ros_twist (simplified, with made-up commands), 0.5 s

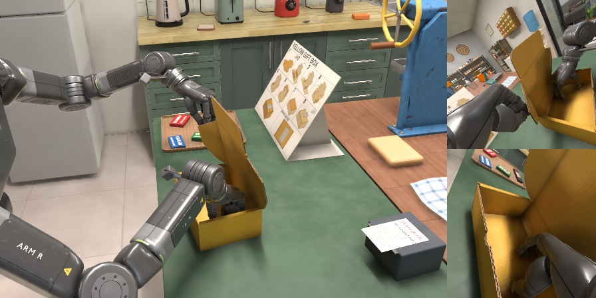R 515 3 17, 0 0 -100, 65 76 0, 49, tips 13 12 124, 24 75 125, 6 77 125, -10 40 65, -21 39 58. L 530 210 175, 15 -29 -94, -72 62 -31, 0, tips 16 -49 122, 26 -50 125, 5 -46 123, -10 -40 59, -21 -40 54. Base. Camera 331 -808 688, 20 85 -49, 97 -25 -3

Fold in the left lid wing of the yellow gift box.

right_twist: {linear: {x: -0.001, y: -0.001, z: 0.000}, angular: {x: 0.00, y: 0.00, z: 0.00}}
right_gripper: {position: 0.045}
right_thumb: {thumb_x: 0.002, thumb_y: 0.002, thumb_z: -0.001}
right_index: {index_x: 0.000, index_y: 0.000, index_z: 0.000}
right_middle: {middle_x: 0.000, middle_y: 0.000, middle_z: 0.000}
right_ring: {ring_x: 0.000, ring_y: 0.000, ring_z: -0.002}
right_little: {little_x: -0.001, little_y: 0.000, little_z: -0.002}
left_twist: {linear: {x: -0.021, y: -0.081, z: 0.003}, angular: {x: -0.17, y: 0.00, z: 0.06}}
left_gripper: {position: 0.000}
left_thumb: {thumb_x: 0.001, thumb_y: -0.008, thumb_z: -0.008}
left_index: {index_x: -0.002, index_y: 0.004, index_z: -0.003}
left_middle: {middle_x: -0.003, middle_y: 0.005, middle_z: -0.003}
left_ring: {ring_x: -0.001, ring_y: -0.004, ring_z: -0.007}
left_little: {little_x: -0.001, little_y: -0.003, little_z: -0.005}
cmd_vel: {linear: {x: 0.000, y: 0.000}, angular: {z: 0.000}}
